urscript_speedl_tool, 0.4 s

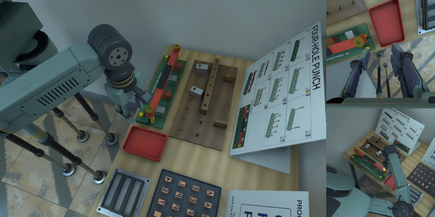R -126 515 314, -1 100 0, -60 0 -80, 44. Base. Camera 687, -6 85 52, 100 7 0

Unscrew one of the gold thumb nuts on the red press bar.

speedl(in_tool([0.010, -0.088, 0.032, 0.02, 0.00, 1.79]), a=5)
rq_move(162)
set_base([0.000, 0.000, 0.000])
